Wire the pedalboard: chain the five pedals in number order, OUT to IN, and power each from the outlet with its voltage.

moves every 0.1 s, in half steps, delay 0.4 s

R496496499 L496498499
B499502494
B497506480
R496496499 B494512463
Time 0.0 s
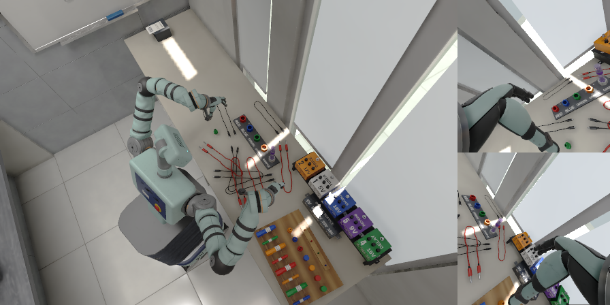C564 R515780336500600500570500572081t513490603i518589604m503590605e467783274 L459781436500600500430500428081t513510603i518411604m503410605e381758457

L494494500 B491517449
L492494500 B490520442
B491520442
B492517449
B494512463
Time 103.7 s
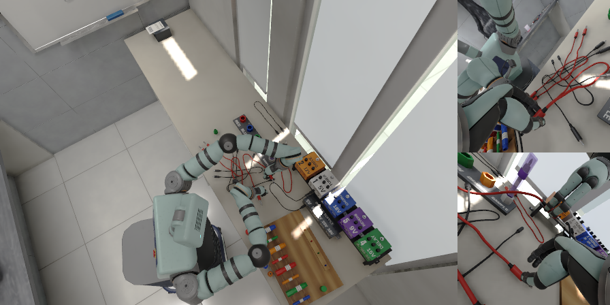C564 R504863362500600500595500532020t513523604i518555605m503555605e500807281 L518843380500600499592500538008t512472605i518451605m503451605e471787397

R498504499t500504500i500494500m500495500
Rt500499500i500494500m500497500
Rt500503499i500497499m500499499
R497502497t501511496i500494497m501498498
Rt502518494i499491496m501496498
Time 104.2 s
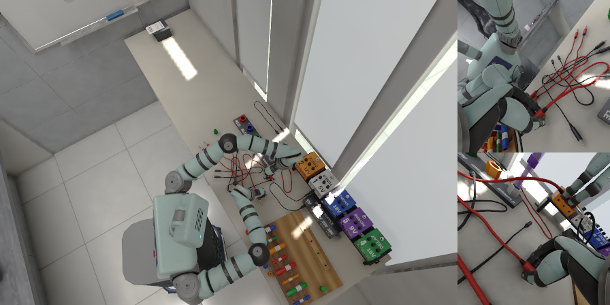C564 R504871362500600500595500532012t513527604i518551606m503551605e500813283 L518843380500600500592500538008t512472605i518451605m503451605e471787397

Rt502518494i499490496
Rt501516495i499489496m500495498
hold
hold
R493492491500508500500 L500514485
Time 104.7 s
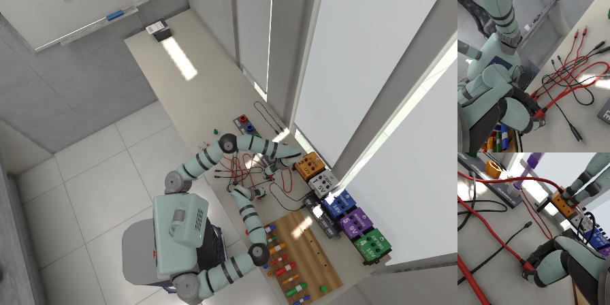C564 R504871363500600501595500532009t513528604i518550605m504551605e500813283 L518843380500600499592500538008t512472605i518451605m503451605e471788397

R489482484500514500500 L505534474500498500500
R486474481498516501500 L507556467
R484472480498516501500 L505570465502498499500
R483480484500512500500 L503580474
R487488489500506500500 L501580487500498500500t502481493
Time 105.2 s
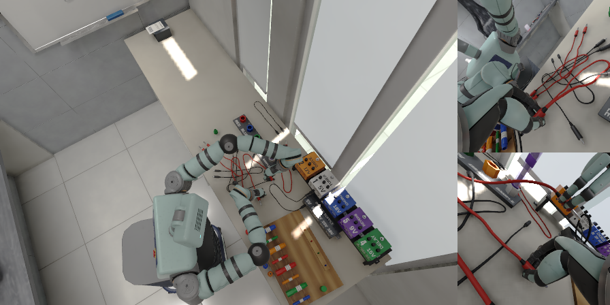C564 R503871362500600501596500529009t513529604i518550605m504551605e500812283 L519846379500600500592500539008t512472605i518451605m503451605e471788397

R490494494 L496562495
R495496495 L498540499
L498522499499500498500
R497496497 L495510497t502482493
L495502497t502487495i500507497m500504498
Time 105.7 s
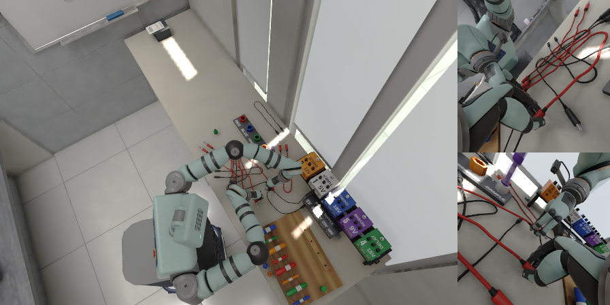C564 R500866358500600500598500519009t513529604i518550605m504551605e499806284 L521866373499600500592501540008t512472605i518451605m503451605e476800396

Lt501497498i500499499m500498499
Lt500504500i500494500m500494500
Lt500505500i500494500m500494500
L498494499t500506501i500495501
L498488499t500503500i500498500
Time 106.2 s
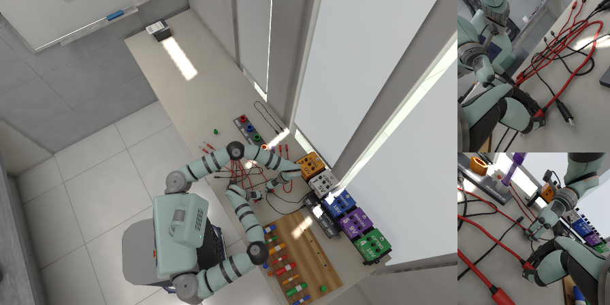C564 R499866358500600500598500519009t513529604i518550605m504551605e499805284 L521871373500600500592500540009t513472604i518450605m503450605e477804396

L496472499t500501500
L494452500500496500500t500498500i500502500m500502500
L489428507500480500500t500494499i500502500e481462514
L482416517500460500500t500499500i500501500e468458536
L474430528500444500500e455466556
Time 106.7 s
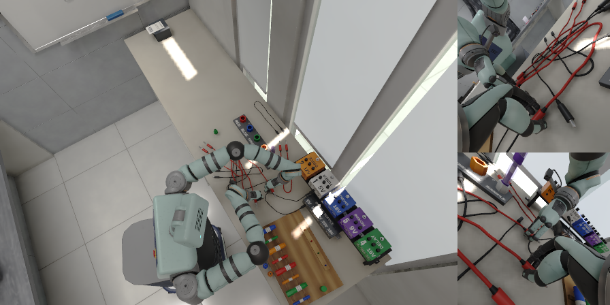C564 R499866358500600500598500519009t513529604i518550605m504551605e499805284 L521870373500600500592500540021t513477604i518444605m503444605e477804396

Rt503515495 L470456533501434502500
L467474538501430502500
L466484541500430500500
L464488541500430500500
L462490544498430501500
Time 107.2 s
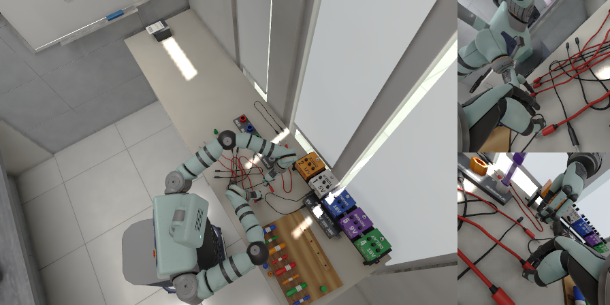C564 R499866358500600500598500519009t513529604i518550605m504551605e499805284 L517853378501600500573499568017t512475604i518445605m503446605e469793405

L463492546498432501500
L463492546501432502500
L463494547501430502500
L464496551500430500500
L470500556500432500500
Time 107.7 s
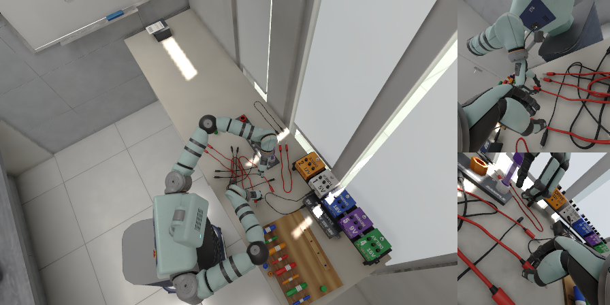C564 R499866358500600500598500519009t514529604i518550605m504550605e499805284 L508850390501600500515500599017t512476604i518445605m503446605e446791425

L475506561500432500500
L485516564501436502500
L493520564501442502500
L496520555500452500500
Rt501515494 L499518542500464500500
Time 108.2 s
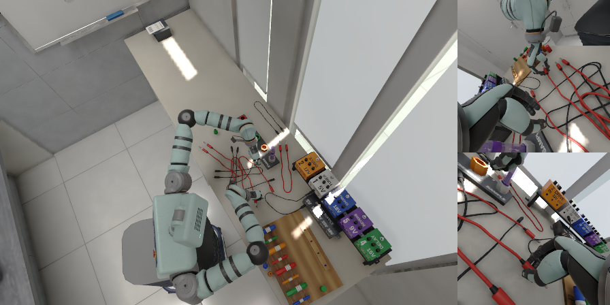C564 R499866358500600500598500519009t514529604i518550605m504550605e499805283 L499850405501600500451500587017t512476604i518445605m503446605e420794435

L503520520500480500500
L506520498
hold
L501500496
hold
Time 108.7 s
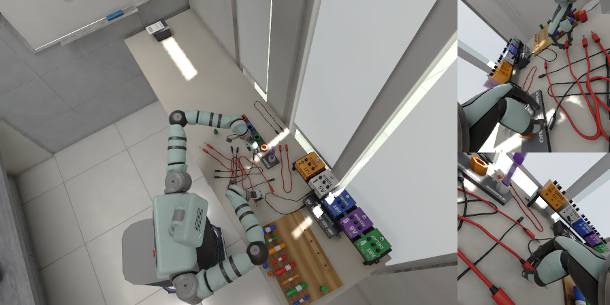C564 R499866358500600500598500519009t513529604i518550605m504550605e499805283 L498856420500600499418500557017t512476604i518445605m503446605e408798437

hold
L497496497
hold
L499496496498492501500t500498500m500501500
L502498493492478500500t501494498i500503499m500502499
L502510491487466499500t501500500i500501500m501500500
L502528491485460500500t500502500m500499500
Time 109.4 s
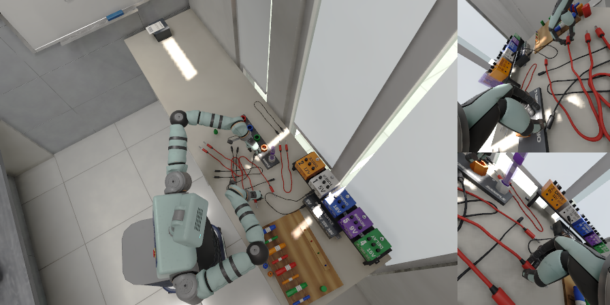C564 R499866358500600500598500519009t513529604i518550605m504550605e499805283 L499859420500600500417500556017t512476604i518445605m503446605e409798437

L502542493487466499500i500499501
L501548496494482500500
L499540496
L499524496
L498510499t500496501i500505500m500503501
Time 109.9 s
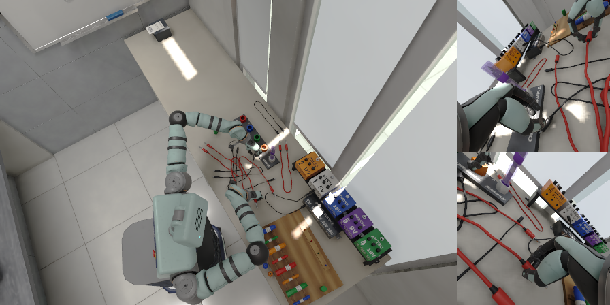C564 R499866358500600500598500519009t513529604i518550605m504550605e499805283 L500863418501599490405504532016t513475604i518446605m504446605e408799438

hold
Lt500496500i500506500m500502501
Lt500494500i500506500m500504501
Lt500494500i500506500
Lt500498499i500502499m500499500
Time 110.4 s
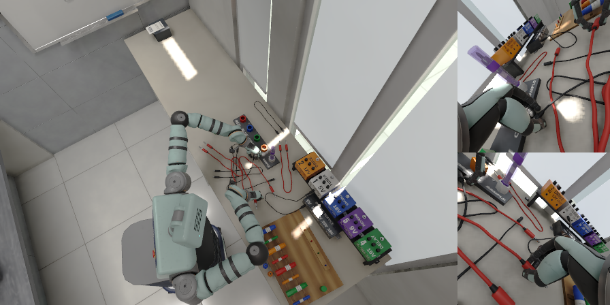C564 R499866357500600500598500519009t513529604i518550605m504550605e499805283 L500871417503599488404506528013t513474605i518448606m504449604e410800438

Lt500494498i499505498m500501499
Lt501489496i499507497m500502498
Lt501486495i499508497m500503499
hold
Li500510496m499504499
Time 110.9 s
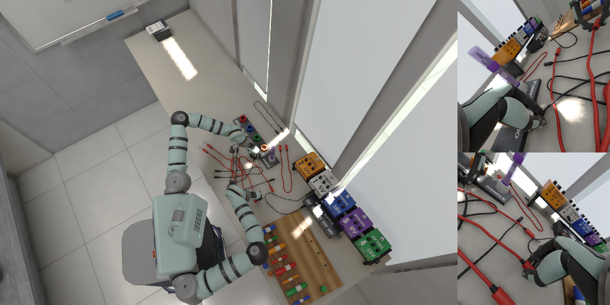C564 R499866357500600500598500519009t513529604i518550605m504550605e499806284 L500871418503599488404506528008t513472605i518453606m504451605e410800438

L498498499
L496486495
L487474491497498503500
L473466485489494507500t500490497i498508497
L461470478484492509500t500492498i498506498m501503499
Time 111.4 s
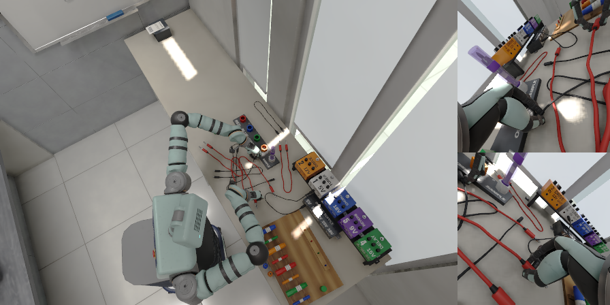C564 R499866358500600500598500519009t513529604i518550605m504550605e499806284 L500871418503599488404506528005t513470604i518453606m504451605e410800438

L455482473480492510500t501491497i499507497
L455496473478492510500
L457506472478492510500t501491497i500506498
L465514478486494508500
L482516486
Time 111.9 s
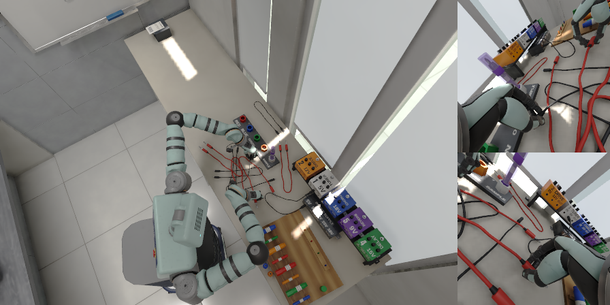C564 R499866358500600500598500519009t513529604i518550605m504550605e499805284 L494865414499598479403503523006t512470605i518453606m503451605e404800438

L492512494498500501500
hold
hold
hold
hold
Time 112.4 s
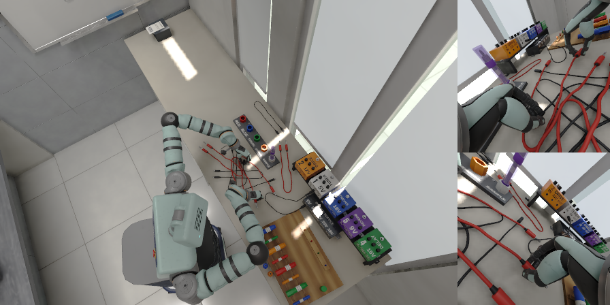C564 R499866358500600500598500519009t513529604i518550605m504550605e499805283 L485869409494594467402500518005t513470604i518454606m504451605e397801437

hold
L501496498
hold
hold
Rt500514495
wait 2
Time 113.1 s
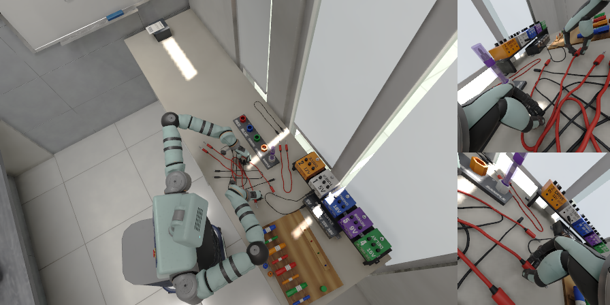C564 R499866358500600500598500519009t513529604i518550605m504550605e499805283 L485869409494594466402500518005t513470604i518454606m504451605e398801437

L498498501
L499502502t501493498i499505498
L500502500t500498499i500502499m500501499
Lt500501500i500499500m500499500
Lt499504501i501496501m500497501
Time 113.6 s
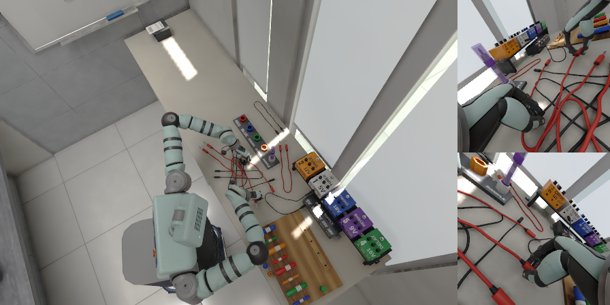C564 R499866358500600500598500519009t512529604i518550605m504550605e499805283 L486869409494594466402500518005t513470604i518454606m504451605e398801437

L499490496t500505501i500495501m500497501
L502468493500502500500t500505500i500494500m500496500
L508448485502508499500t500506500i500492500m500494500
L516448475504528499500m500496500
Rt502515495 L524456468505550496500i500496500
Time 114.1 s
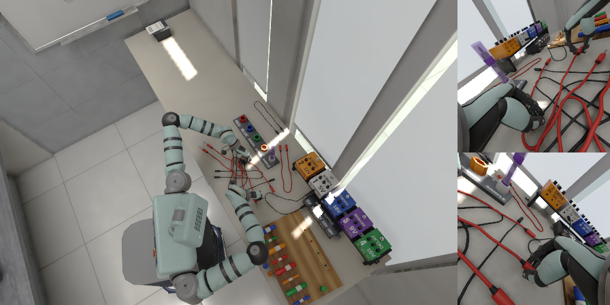C564 R499866358500600500598500519009t512529604i518550605m504550605e499805283 L486870409494594466402500518007t513471604i518453605m504450605e399801437

L531466462507562496500
L533472460507564496500
L531478460507564494500e590478488
L529484461506564492500
L529486461506564492500
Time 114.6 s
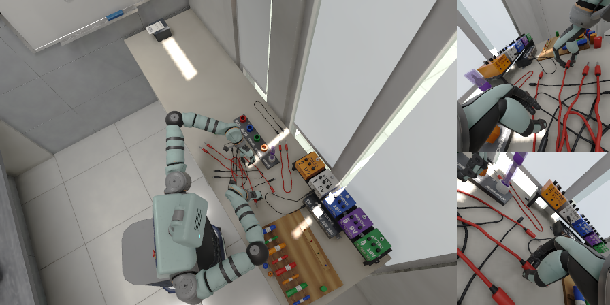C564 R499866358500600500598500519009t512528604i518550605m504550605e499805283 L490859404487595472410500544019t513477604i518445605m504445605e404799437

L529490461506564492500
L529492461504562491500
L527494463502562491500
L527494463501564489500
L527496462501564489500
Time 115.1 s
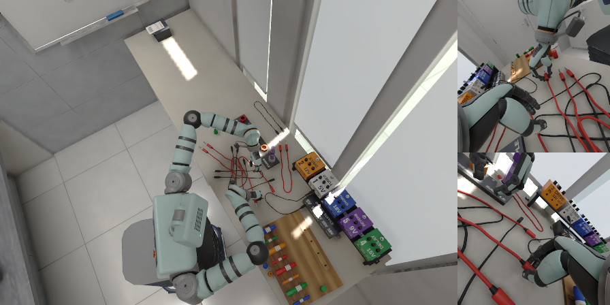C564 R499866358500600500598500519009t513528604i518550605m504550605e499805284 L499855394480597489452500588020t513477604i518444605m504445605e427795434

L525496464501564489500
L527498463499564490500e574502444
L527498463497564490500e572502439
L527500463497564490500
L530502465496564493500
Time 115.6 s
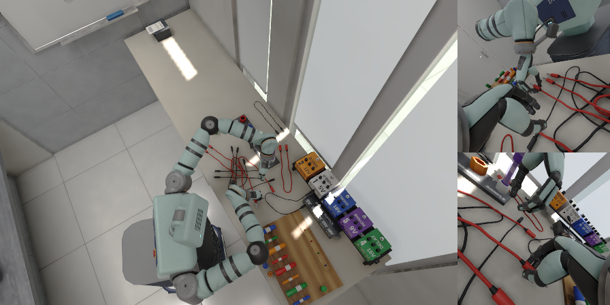C564 R499866358500600500598500519009t513528604i518550605m504550605e499805284 L507854385486599501511501599020t513477604i518444605m504445605e448795425

L530504465496564493500
L528506467494560493500
L527508470494554493500
L521512478496542495500
L515512486497528497500
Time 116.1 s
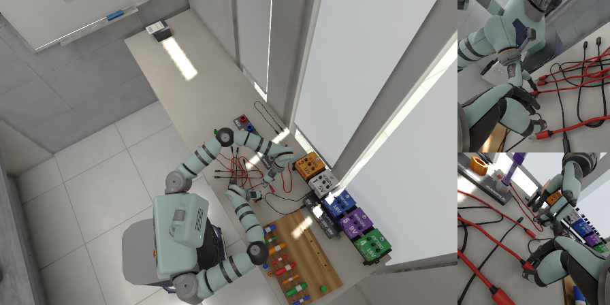C564 R499866358500600500598500519009t513528604i518550605m504550605e499805284 L516855376495600503566501575020t513477604i518444605m504445605e466795410

L507506494
L501500498499504498500
hold
L495496497
hold
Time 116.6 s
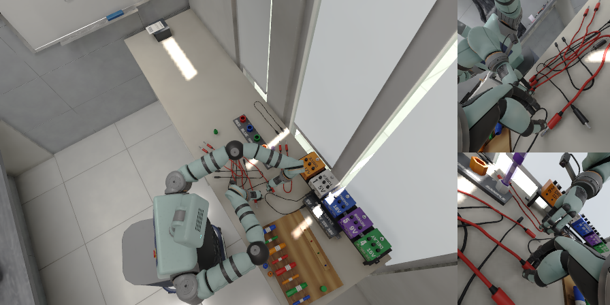C564 R499866358500600500598500519009t513528604i518550605m504550605e499805284 L523859370499600500590501544020t513477604i518444605m504445605e476799394

L496500499502498499500
L491518505507494502500
L488538508512492505500
L491548505509494504500
L494548502t500497500i499503500m500503500
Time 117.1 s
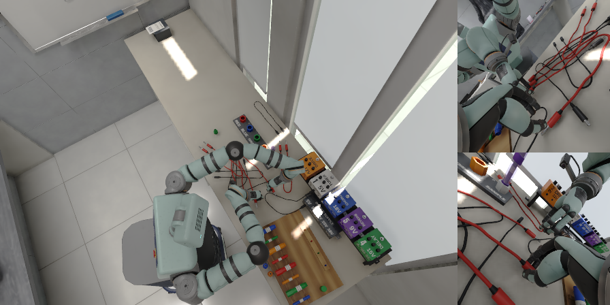C564 R499866358500600500598500519009t513528604i518550605m504550605e499805284 L523859370500600500590500543020t513477604i518444605m504445605e477799394

Rt503515495 L496534499t500495500i499505500m500505500
L495518497500500500500t500495500i500505500m500505500
Lt500495500i500505500m500505500
L498500499500500500500t500501500i500505500m500503500
Lt500496499i500503499m500501500
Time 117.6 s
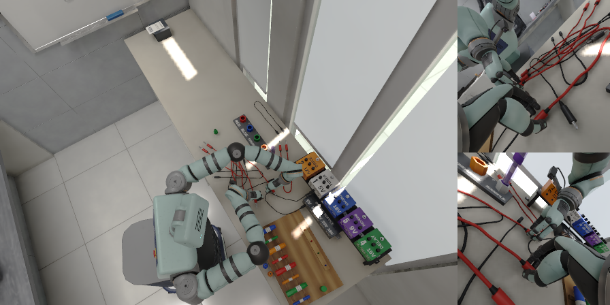C564 R499866358500600500598500519009t513528604i518550605m504550605e499805284 L522870372497600506588500547017t513476604i518446605m504446605e478804395

Lt501488497i500507498m500503499
Lt502481494i499510496m500505498
Lt502480493i499512496m500506498
Li499512495
hold
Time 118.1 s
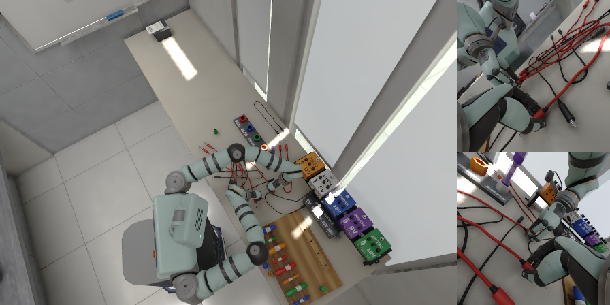C564 R499866358500600500598500519009t513528604i518550605m504550605e499805284 L522871372497600505588500547011t513474605i518451606m504450605e478806394

hold
hold
R496476501506510500500 L495470504499504498500
R493450506511518501500 L492438510498508499500
R487426514513518501500 L486406516498510499500
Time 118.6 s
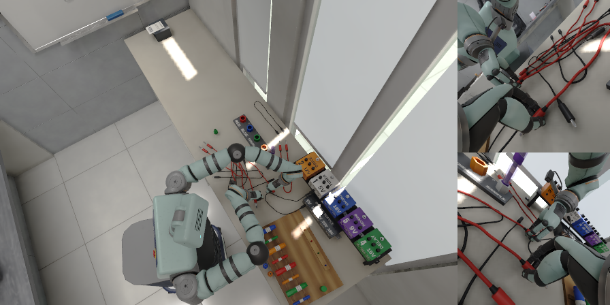C564 R499866358500600500598500519009t513528604i518550605m504550605e499805284 L522871372497600505588500547008t513472605i518451605m504451605e478806394

R482410519515516500500e485460506 L480388524498508499500
R478398527515508500500e481456507 L472384535500504500500
R476394534513500501500e478456510 L469386544
R475392538509494502500 L468386548502498501500
R478394533506488500500 L468390542503492503500
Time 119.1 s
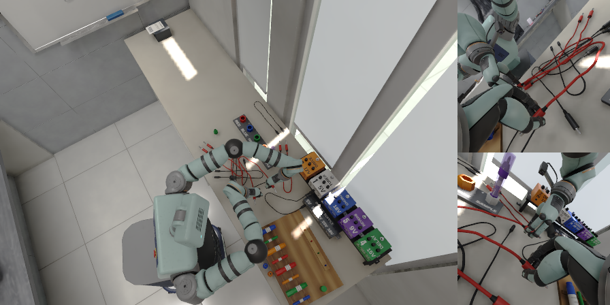C564 R498855360500600508600500508009t513528604i518550605m504550605e497799285 L520857375499600504591500542008t513472605i518451605m504451605e475798396

R493400498504472499500 L475398515502480501500
R510410460500456500500 L484410486502466499500
R524432429498446499500 L488434464501460502500
R531454415498440499500e556548404 L490456455499458502500e487498514
R534468412495440497500e553562405 L491470453498456499500e484496519
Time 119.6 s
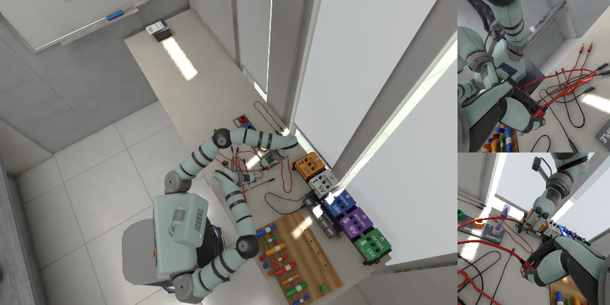C564 R492827370498599516599500513009t513528604i518550605m504550605e490786288 L513826387498600504589500546008t513472605i518451605m504451605e465780400

R533476410493440496500e539562408 L493476450499456498500e484500519
R532480404493442496500e529562409 L493480446498456499500e488502518
R535486401495442495500 L496484439498456499500
R538490398494444493500t501515495 L498486434497458497500
R538492398494446493500 L500492434497458497500
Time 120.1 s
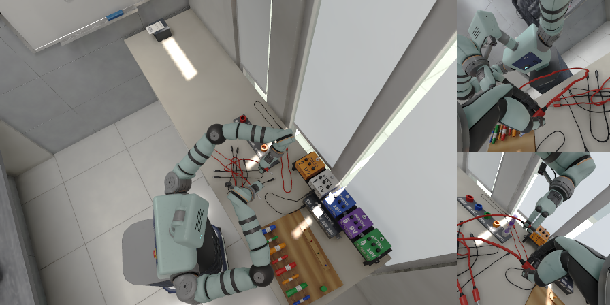C564 R499812349493599511579499561009t514528604i518550605m504550605e501791265 L511812377497600503565499576008t513472605i518451605m504451605e458774403

R536494403494448493500e501552435 L503494437497460497500
R534496412496452493500 L504496441499464496500
R527498430496462495500 L504496453499474498500
R518498452497474497500 L501496466498482499500
R508500475497488497500 L500498484498490499500
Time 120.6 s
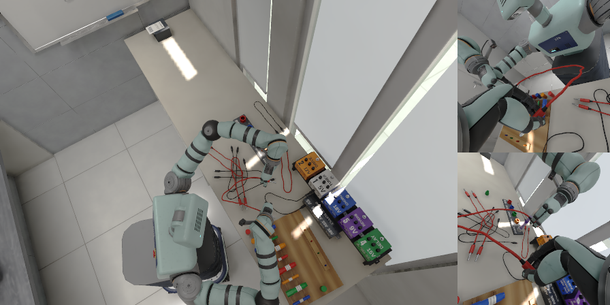C564 R510809322496600503537499593009t513528604i518550605m504550605e506805241 L511809361498600501530500595008t513472605i518451605m504451605e454773407

hold
R498498501498500501500
hold
L498498499
hold
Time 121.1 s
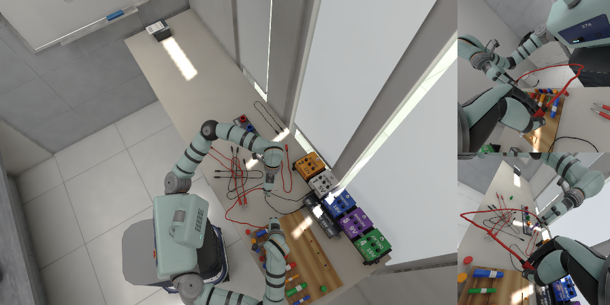C564 R516809308500600501512499599009t513528604i518550605m504550605e505812231 L512808351500600500512500599008t513472605i518451605m504451605e453772406

hold
R496498501 L496498499
L494500502
R496496501 L496498501
Le504496493
hold
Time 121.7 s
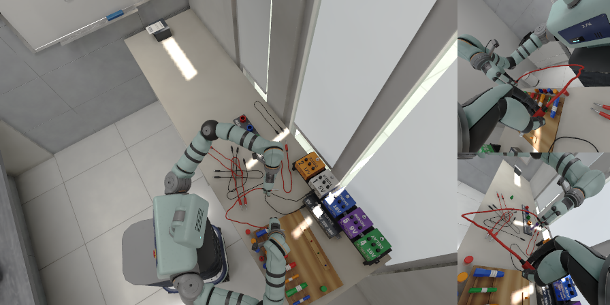C564 R516809309500600500512500599009t513528604i518550605m504550605e505812231 L512809351500600500512500599008t513472605i518451605m504451605e453772406

R498498499
B502497503
B507490511
B515480521
B524470532
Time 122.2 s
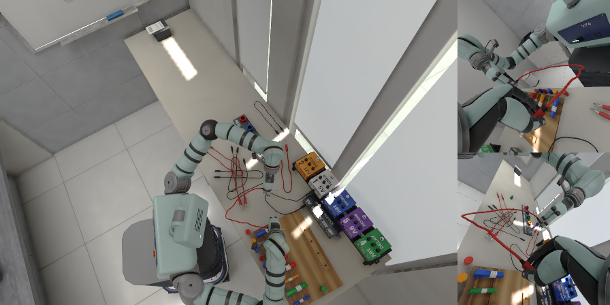C564 R515809309500600500512500599009t513528604i518550605m504550605e505812231 L512809351500600500512500599008t513472605i518451605m504451605e452771406

B530462541
B535456547
B538454550
B539453552
Rt500515495m500496499 B537454550
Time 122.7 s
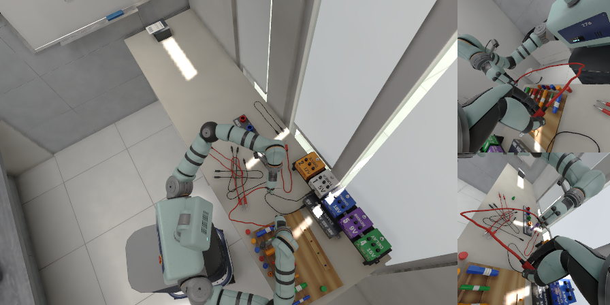C564 R524809311500600500505500600009t513528604i518550605m504550605e516812232 L517809353500600500504500600008t513472605i518451605m504451605e454771403

B533458545
B528465538
B521473529
B514483519
B506493508
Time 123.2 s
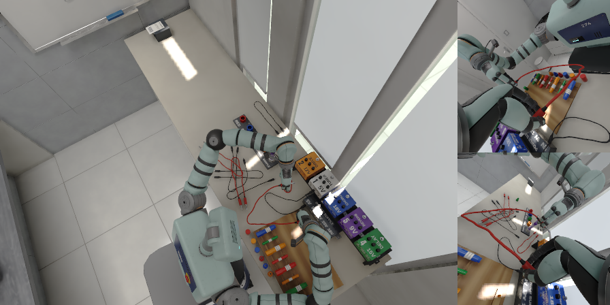C564 R547809316500600500486500599009t513528604i518550605m503550605e553812238 L532809356500600500485500599008t513472605i518451605m504451605e459771394

hold
hold
hold
hold
hold
